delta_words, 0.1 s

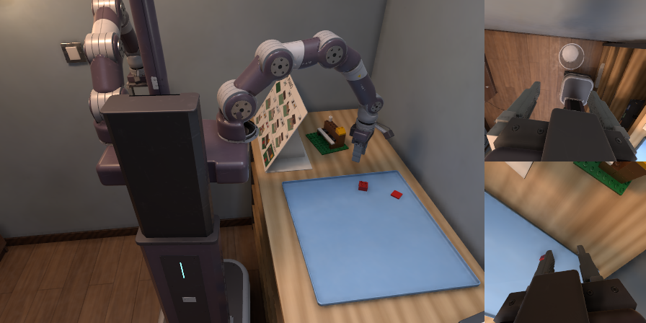R 410 790 1030, -1 100 1, 57 0 82, 46. L -443 690 1331, 0 100 0, 100 0 -1, 94. Base. Camera 886, -2 62 79, 100 4 0

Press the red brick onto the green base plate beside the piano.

R right 5 down 13 near 38 ccw 8 tipright 1 L right 0
